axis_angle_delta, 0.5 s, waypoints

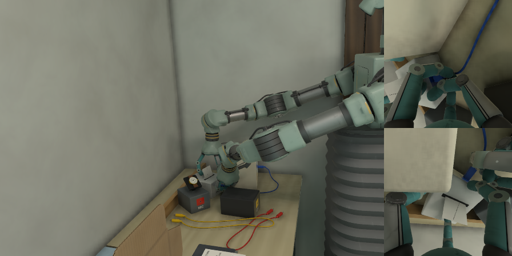R 654 -157 82, 5 7 -100, 38 92 8, 83, tips 0 -49 147, 47 22 147, -42 24 146. L 585 -107 36, 19 -53 -83, -89 27 -37, 14, tips 0 -28 100, 6 5 127, -7 5 127. Base. Camera 339 1173 625, 28 -93 -24, -96 -26 -8

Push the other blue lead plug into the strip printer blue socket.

right position: 0.0 -0.5 -0.7; rotation: -0.29 0.78 -0.56 1.5; gripper: 7.7; thumb: 0.0 0.1 0.0; index: -2.1 0.3 -0.2; middle: -2.0 0.2 0.0
left position: 0.4 -0.2 -0.4; rotation: -0.11 0.99 0.10 0.1; gripper: 1.2; thumb: 0.0 0.0 0.1; index: -0.2 -0.1 0.0; middle: 0.2 0.1 -0.2
base: 0.0 0.0 0.0
